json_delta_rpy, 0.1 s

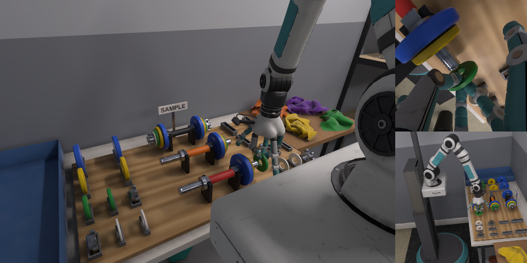R 437 -158 117, 0 0 -100, 1 -100 0, 6, tips 0 -12 146, 92 -30 144, 6 9 146, -6 9 146, -95 -31 143. Base. Camera -9 324 561, 76 -41 -50, -46 -89 1

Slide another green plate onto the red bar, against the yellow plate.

{"arm": {"grip": 0.12}}
